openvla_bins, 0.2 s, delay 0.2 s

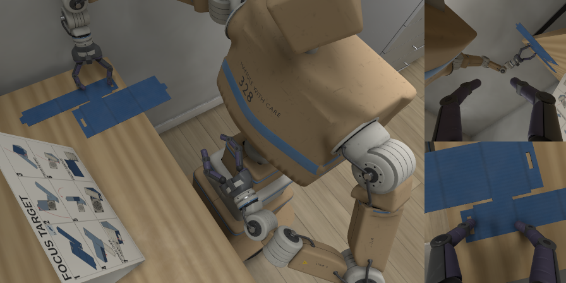R -406 -201 1129, 3 77 64, -94 25 -25, 72, tips 0 -45 146, 0 44 146. L 7 13 871, -48 -82 30, -72 57 39, 53, tips 0 36 146, 0 -34 147. Base. Camera 1764, 11 -48 -87

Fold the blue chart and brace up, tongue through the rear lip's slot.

144 148 119 128 128 128 147 128 128 128 128 128 129 126 128 144 102 86 137 47 128 124 126 128 134 126 128 128 128
